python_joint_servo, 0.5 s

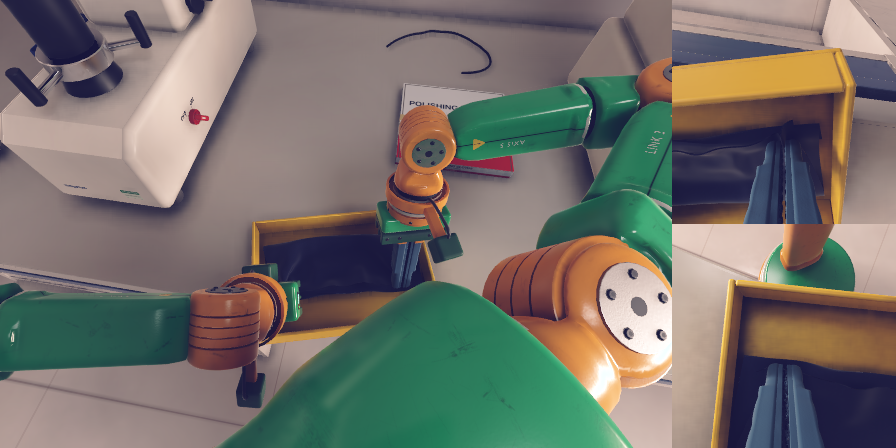R joints 108 83 -126 136 -86 78 -101, 195 -222 828, -24 15 -96, 48 88 1, 2. L joints 86 3 -106 123 51 -76 96, 281 -72 830, 33 -28 -90, 53 84 -7, 2. Torso joints 745. Camera 107 -41 1297, 41 -29 -87, -58 -81 0
right.servo_j([1.877, 1.449, -2.203, 2.371, -1.494, 1.355, -1.770])
right.gripper.move(0.002)
left.servo_j([1.501, 0.057, -1.855, 2.147, 0.889, -1.322, 1.681])
left.gripper.move(0.002)
torso.move(0.745)

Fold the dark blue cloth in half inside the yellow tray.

right.servo_j([1.922, 1.487, -2.155, 2.413, -1.441, 1.430, -1.755])
right.gripper.move(0.005)
left.servo_j([1.501, 0.056, -1.855, 2.147, 0.889, -1.323, 1.682])
left.gripper.move(0.000)
